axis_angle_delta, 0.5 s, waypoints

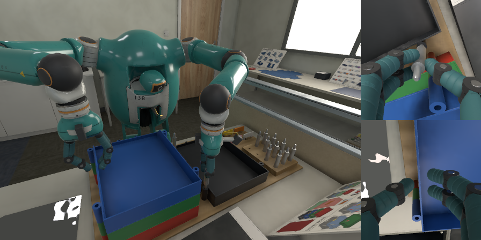R 524 -222 201, -1 6 -100, -13 99 6, 16, tips 0 -17 145, 12 16 147, -12 16 147. L 582 83 135, -3 3 -100, 92 -38 -4, 5, tips 0 12 145, 12 -10 147, -12 -10 146. Base. Camera 929 -141 516, -83 32 -46, 35 94 2

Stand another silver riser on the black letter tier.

right position: 0.0 0.1 -0.1; gripper: 1.5; thumb: 0.0 0.0 0.0; index: 0.0 -0.1 -0.1; middle: 0.0 -0.1 -0.1
left position: 0.0 0.0 -2.2; gripper: 0.0; thumb: 0.0 -0.9 -0.4; index: 0.0 0.8 -0.3; middle: 0.0 0.7 -0.3
base: -0.1 0.0 0.0
